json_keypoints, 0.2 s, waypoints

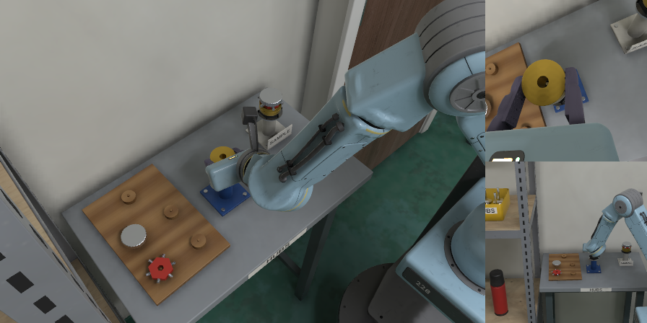R 321 -448 132, -19 -81 -56, -97 23 0, 48. Camera 650 -51 805, -39 -45 -80, -75 66 0
{"arm": {"points": [344.1, -351.1, 199.0, 354.3, -455.7, 131.9, 288.4, -440.0, 131.6]}}

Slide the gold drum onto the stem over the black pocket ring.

{"arm": {"points": [343.9, -350.9, 184.0, 349.5, -454.4, 116.9, 293.0, -441.0, 116.7]}}
